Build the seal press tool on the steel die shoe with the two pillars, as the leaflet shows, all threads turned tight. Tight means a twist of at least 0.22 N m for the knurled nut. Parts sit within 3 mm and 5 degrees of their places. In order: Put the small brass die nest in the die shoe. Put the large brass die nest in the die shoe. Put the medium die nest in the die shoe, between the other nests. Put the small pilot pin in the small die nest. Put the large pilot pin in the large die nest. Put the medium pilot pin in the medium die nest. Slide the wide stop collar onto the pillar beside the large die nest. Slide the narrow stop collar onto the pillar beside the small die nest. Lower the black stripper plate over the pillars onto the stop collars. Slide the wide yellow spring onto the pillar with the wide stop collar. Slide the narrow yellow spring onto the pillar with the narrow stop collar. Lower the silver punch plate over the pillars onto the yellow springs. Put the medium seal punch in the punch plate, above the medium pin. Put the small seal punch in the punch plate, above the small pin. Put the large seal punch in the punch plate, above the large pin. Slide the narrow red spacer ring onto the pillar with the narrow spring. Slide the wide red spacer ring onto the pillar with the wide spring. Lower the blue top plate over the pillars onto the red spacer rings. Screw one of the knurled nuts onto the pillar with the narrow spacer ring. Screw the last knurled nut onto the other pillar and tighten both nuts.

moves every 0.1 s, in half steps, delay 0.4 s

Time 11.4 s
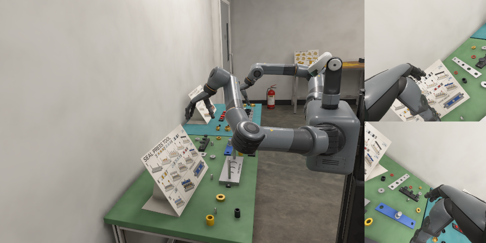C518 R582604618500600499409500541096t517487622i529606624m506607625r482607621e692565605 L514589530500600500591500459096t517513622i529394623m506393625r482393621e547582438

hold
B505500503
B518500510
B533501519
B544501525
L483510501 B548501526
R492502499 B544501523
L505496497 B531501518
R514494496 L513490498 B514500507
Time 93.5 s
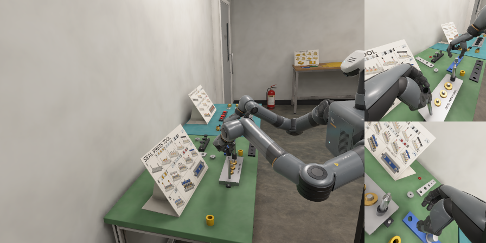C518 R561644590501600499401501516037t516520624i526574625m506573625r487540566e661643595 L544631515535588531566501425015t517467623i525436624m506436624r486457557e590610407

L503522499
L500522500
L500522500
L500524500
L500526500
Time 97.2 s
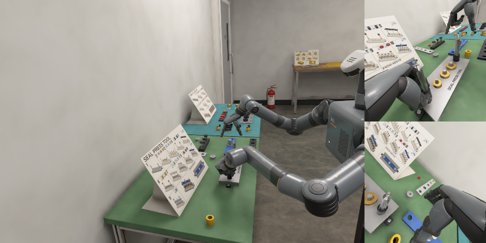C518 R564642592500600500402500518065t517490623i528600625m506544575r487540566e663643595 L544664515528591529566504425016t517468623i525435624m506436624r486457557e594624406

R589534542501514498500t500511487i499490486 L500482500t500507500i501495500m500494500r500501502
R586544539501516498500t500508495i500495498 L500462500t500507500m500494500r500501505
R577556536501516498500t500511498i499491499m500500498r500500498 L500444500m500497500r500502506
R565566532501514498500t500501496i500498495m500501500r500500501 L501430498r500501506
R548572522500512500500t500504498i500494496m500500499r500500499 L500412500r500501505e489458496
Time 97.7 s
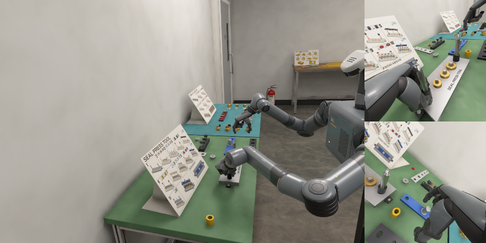C518 R586646602500600500405500530038t517509616i527583618m506544575r487540566e684648593 L544663515528591529566504425024t517472623i525431625m506432624r486458557e594623406

R531568514500512500500t500510498i499490497m500500497r500500497 L499404496t500501501e489454496
R515554507501508498500t500498500i500503500m500500501r500500501 L488412473497494503500m500499501e494454485
R504538501501506498500t500502499i500499498m500499500r500499500 L476432446494490506500r500500501
R500524500t500492498i501508498m500500502r500500502 L465460421491486508500
R501514498t500499500i500501500 L459482407489484507500t500503500i500497500m500498500
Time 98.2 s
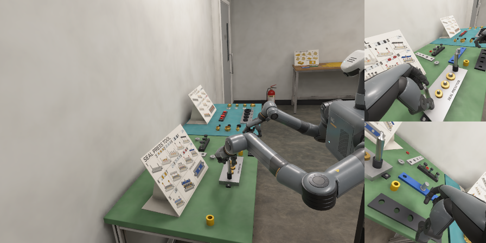C518 R601663609500600500409500543023t517519612i526573614m506544573r487541565e702654582 L544643514528591529566504425032t517478623i526428625m506429624r487460566e592614405

R501506498t501505498i500495498m500500498r500501498 L454496401489482507500t500507500i501493500m500493500
R500502500t500497499i500502499m500500501r500500501 L454502401489482509500
L456508404487484508500
L458514404485484508500e525484462
L458520404487482506500e524486466
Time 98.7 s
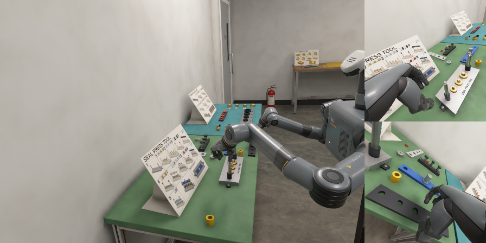C518 R602669609500600500411500545025t518518611i526575612m506544574r487541566e704656580 L534633493518595525576503435039t517481624i526425625m506425625r487460567e596607393

L458526404487482506500e523490469
L458532409485482506500
L457538412485482506500
L461552418487482506500
L467562426487484506500
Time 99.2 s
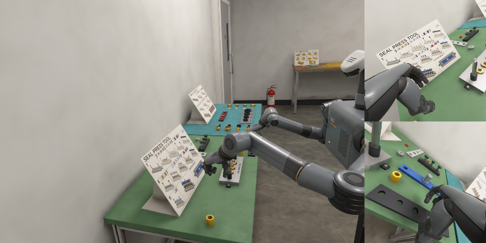C518 R602669609500600500411500545032t517513610i527579611m506544575r487540567e704656580 L522637466508598515585502447047t517485624i526421625m506421625r487460567e603604383

L476568446488486505500
L484566465489486503500
L490554484491490501500
L497538495495494503500
L501524498
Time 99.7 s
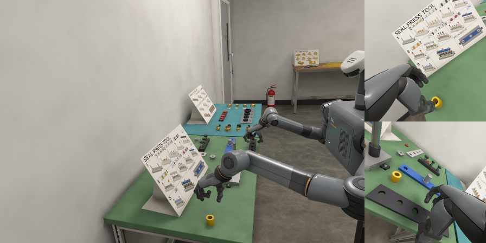C518 R602669609500600500411500545032t517513610i527579611m506544575r487540567e704656580 L512651445501600504592500461047t517485624i526421625m506421625r487460567e606607380

L502514501
L500506500
L500504500
hold
hold
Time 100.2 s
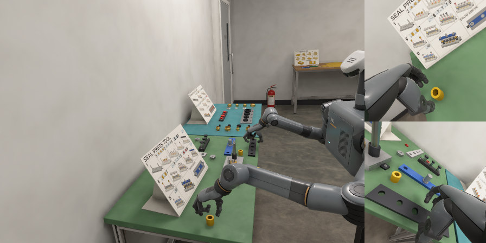C518 R602669609500600500411500545032t517513610i527579611m506544575r487540567e704656580 L511661443500600500594500466047t517485624i526421625m506421625r487460567e606611380

hold
R493516489499500502500
R485532482
R488534486
R496528494
R500520500
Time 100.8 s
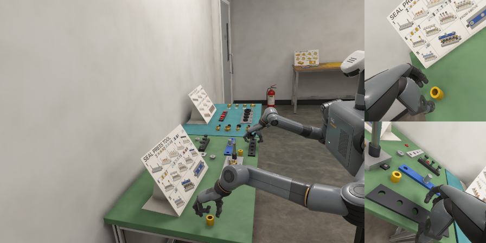C518 R602670609500600500411500545032t517513610i527579611m506544575r487540567e704656580 L511662443500600500594500466047t517485624i526421625m506421625r487460567e606611380

R502510501
R502504501
R500504500
hold
R500502500i500501500
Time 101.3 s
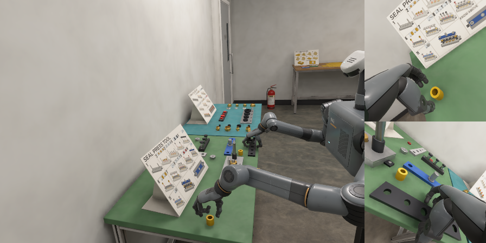C518 R600677607500600500411500545032t517513610i527579611m506544575r487540567e705658577 L511662443500600500594500466047t517485624i526421625m506421625r487460567e606611380

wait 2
R500506500500498500500t500503500i500498500
R500510500t500509499i499491498m500500498r500500498
Rt501516497i499485495m500500497r500500497
R499510502t502519496i499484494m500500497r500500497
Rm500500497r500500497
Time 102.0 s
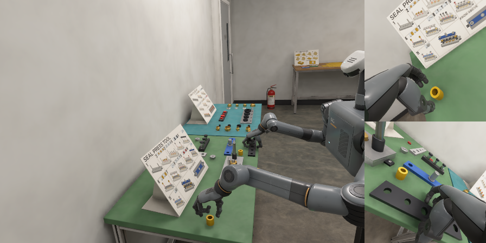C518 R600677607499600500410500544032t517513610i527579611m506544575r487540567e705658577 L511662443500600500594500466047t517485624i526421625m506421625r487460567e606611380

Rt502518495i499484493m500500497r500500497
Rm500500497r500500497
Rm500500497r500500497
Rm500500497r500500497
hold
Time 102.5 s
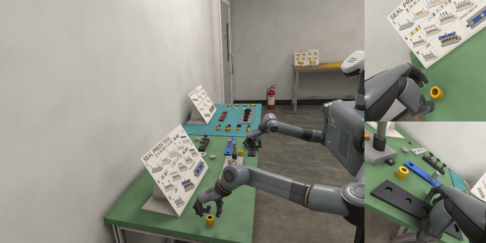C518 R600678607500600500410500544023t517519608i526573609m506544570r487540562e705658577 L511662443500600500594500466047t517485624i526421625m506421625r487460567e606611380

Rm500500497r500501498
hold
hold
R499500502m500501498r500501499
R499492502
R499480502 L499500502
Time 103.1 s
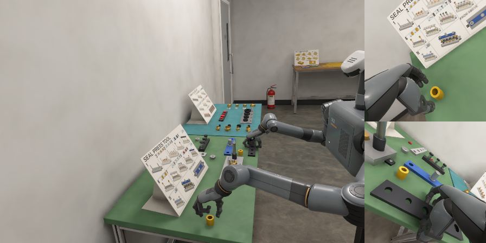C518 R600678607500600500410500544023t517519608i526573609m506544565r487541558e705658577 L511662443500600500594500466047t517485624i526421625m506421625r487460567e606611380

R500466500
R499452497
R497442495500500500500
R493436489
R489434484
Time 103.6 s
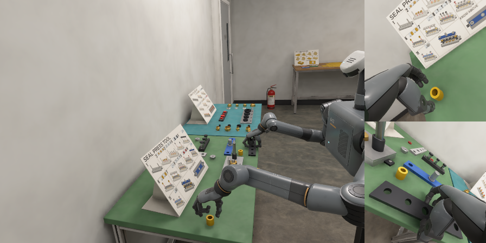C518 R600675607500600499410500544023t516520608i526573609m506545563r487542557e704657578 L511662443500600500594500466047t517485624i526421625m506421625r487460567e606611380

R481432473
R476430465
R471432455
R465434446
R458440440
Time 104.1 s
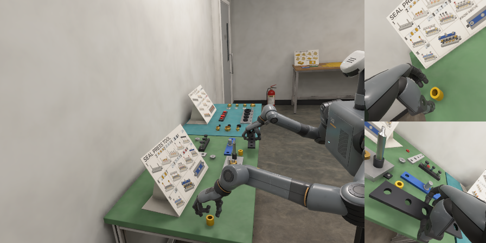C518 R597660604500600499410500544023t516520608i526573609m506545563r487542557e697655584 L511662443500600500594500466047t517485624i526421625m506421625r487460567e606611380

R457446438
R457452433
R455456431
R453460430
R451466429
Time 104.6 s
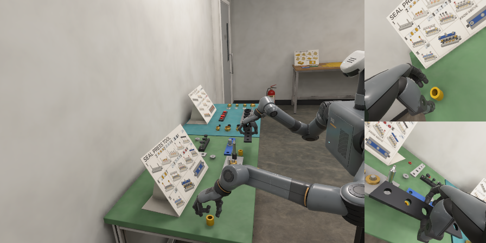C518 R587645589500600499410501544023t516520608i526573609m506545563r487542557e680651591 L511662443500600500594500466047t517485624i526421625m506421625r487460567e606611380

R450470429
R450472427e429460504
R451476425e439438518
R452480428e443428519
R455484431t505518494r500501499e446434512
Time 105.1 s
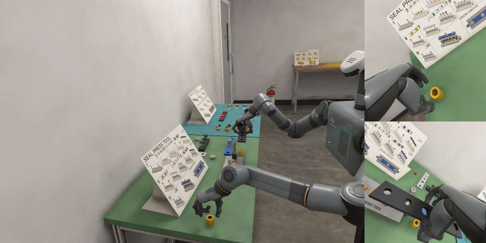C518 R574636570501600499410501544023t516520608i526573609m506545563r487542557e657645592 L511662443500600500594500466047t517485624i526421625m506421625r487460567e606611380

R458488436e448440504
R460494441e451454495
R464498448e456476481
R472504455e466496476
R478510463499500502500e475502479
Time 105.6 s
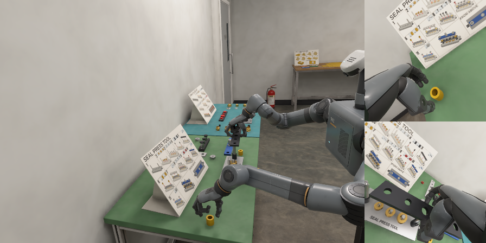C518 R561633551501600500410501544023t517520608i526573609m506545563r486543556e642628595 L511662443500600500594500466047t517485624i526421625m506421625r487460567e606611380

R488512479
R496512492
R501508498
R503504499
hold
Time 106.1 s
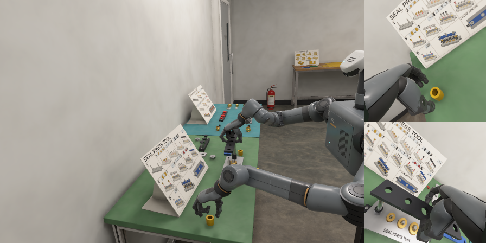C518 R553636541500600500410500544023t517520608i526573609m506545563r486543556e633626590 L511662443500600500594500466047t517485624i526421625m506421625r487460567e606611380

R503496499
hold
hold
hold
hold
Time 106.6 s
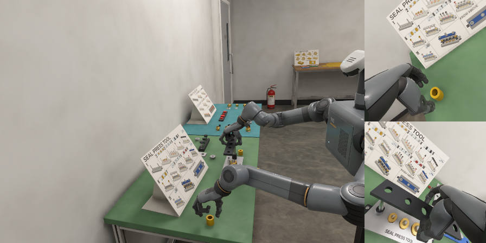C518 R553638541500600500410500544023t517520608i526573609m506545563r486543556e634627590 L511662443500600500594500466047t517485624i526421625m506421625r487460567e606611380

hold
hold
R503494499
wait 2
R503502499501502498500 L505514512
R503512497503502497500 L508528521500498500500
R503518497 L507534517
R503518499 L504532506t500496500i500503500m500504500
R503514499 L503522499t500490500i499508500m500509500
R503512499 L503512499t500487500i499512500m500513500
R503512499 Lt500497499i500501500m500502499
